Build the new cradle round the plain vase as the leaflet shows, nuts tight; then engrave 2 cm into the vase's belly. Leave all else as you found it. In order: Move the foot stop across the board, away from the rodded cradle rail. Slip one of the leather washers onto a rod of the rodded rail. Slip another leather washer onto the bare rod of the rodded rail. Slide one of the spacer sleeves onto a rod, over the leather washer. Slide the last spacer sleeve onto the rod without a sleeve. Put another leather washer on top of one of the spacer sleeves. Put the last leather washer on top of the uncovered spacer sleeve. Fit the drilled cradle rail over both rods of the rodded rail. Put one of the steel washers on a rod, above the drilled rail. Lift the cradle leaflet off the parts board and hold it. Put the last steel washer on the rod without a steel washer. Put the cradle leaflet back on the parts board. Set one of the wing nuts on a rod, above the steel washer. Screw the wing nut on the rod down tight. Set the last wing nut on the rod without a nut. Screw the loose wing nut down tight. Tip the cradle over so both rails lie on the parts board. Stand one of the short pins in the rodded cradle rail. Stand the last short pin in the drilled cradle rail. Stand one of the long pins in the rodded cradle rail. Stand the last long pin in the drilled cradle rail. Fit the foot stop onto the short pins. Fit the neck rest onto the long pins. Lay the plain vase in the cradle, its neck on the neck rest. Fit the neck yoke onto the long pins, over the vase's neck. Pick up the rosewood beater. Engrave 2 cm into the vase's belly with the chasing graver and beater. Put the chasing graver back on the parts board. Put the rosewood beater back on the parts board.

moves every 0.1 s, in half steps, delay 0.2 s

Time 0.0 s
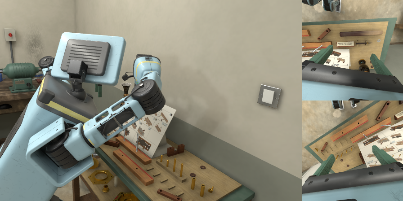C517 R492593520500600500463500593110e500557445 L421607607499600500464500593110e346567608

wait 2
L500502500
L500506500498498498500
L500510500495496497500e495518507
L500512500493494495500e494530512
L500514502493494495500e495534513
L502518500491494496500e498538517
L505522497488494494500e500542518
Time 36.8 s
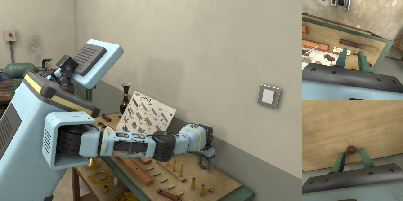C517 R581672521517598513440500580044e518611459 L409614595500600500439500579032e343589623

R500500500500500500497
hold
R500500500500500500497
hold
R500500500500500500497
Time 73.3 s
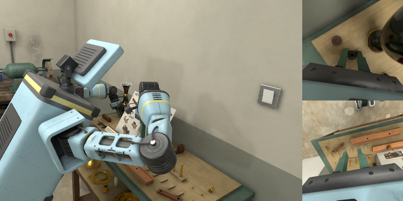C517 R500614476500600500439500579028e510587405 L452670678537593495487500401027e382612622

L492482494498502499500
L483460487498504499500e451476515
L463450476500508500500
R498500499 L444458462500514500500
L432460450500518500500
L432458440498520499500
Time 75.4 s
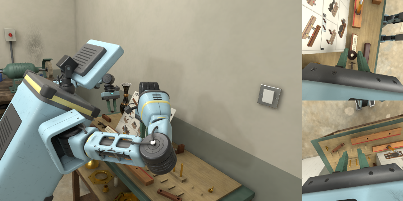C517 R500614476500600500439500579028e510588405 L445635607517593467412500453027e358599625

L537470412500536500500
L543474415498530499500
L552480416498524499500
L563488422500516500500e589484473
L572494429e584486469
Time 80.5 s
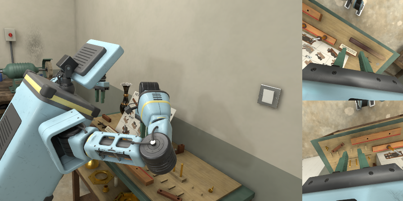C517 R500614476500600500439500579028e510587404 L425615593499599490422506562037e360590625

L442498506511526499500
L459500504508518499500
L480500503
L494500501
hold
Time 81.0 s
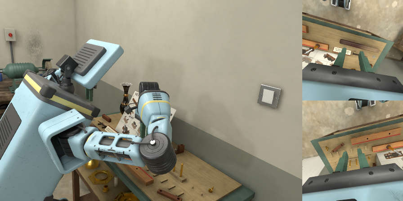C517 R500614476500600500439500579028e510587404 L409614595500600500439500579037e344588623

hold
B500501498
B499505492
B497511483
B496516475
B495521467
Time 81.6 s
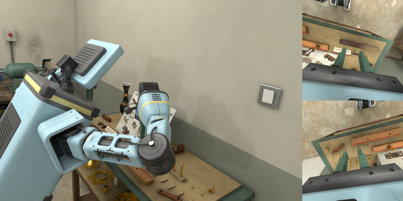C517 R499614475500600500440500580028e509587404 L410614595500600500440500580037e344588624

B494526460
B493530454
B493533450
B493535446
B492536444
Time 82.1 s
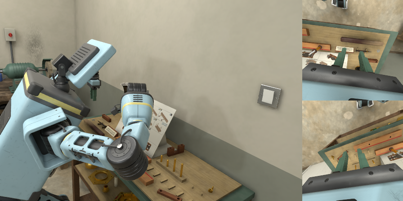C517 R487614468500600500452500588028e488587396 L416614600500600500452500588037e354588636

B492537444
B492536445
B493534446
B493532450
B494529455
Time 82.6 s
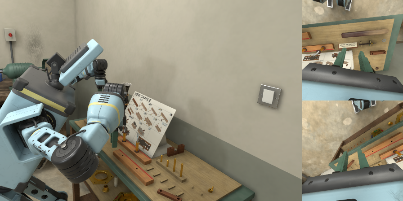C517 R467614460500600500472500596028e454587390 L425614604500600500471500596037e372588653

B495525462
B495520469
B496515476
B498510484
hold
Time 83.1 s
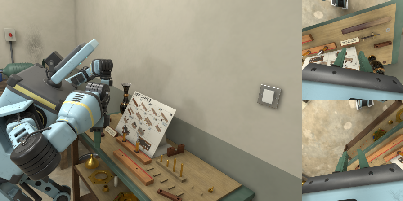C517 R453614458500600500486500599028e427587390 L433614606500600500486500599037e388588662

hold
hold
hold
hold
hold
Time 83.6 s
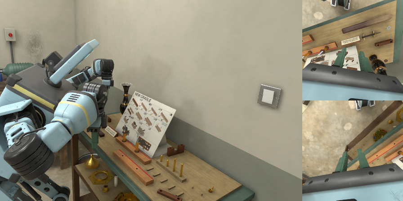C517 R451614457500600500488500599028e423587391 L434614606500600500488500599037e392588664

hold
hold
L489504525500496500507
L478508552500492500500
L465512576500488500500
L459516592500486500500
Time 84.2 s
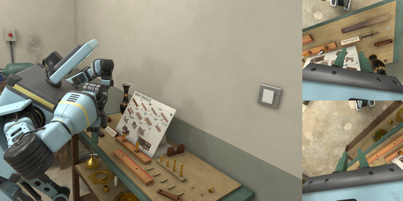C517 R451614457500600500488500599028e423587391 L433614608500600500487500599039e389589664

L460518598500486500500
L464522600502484500500
L474528602502482500500
L484534603502482500500
L498542600502482500500
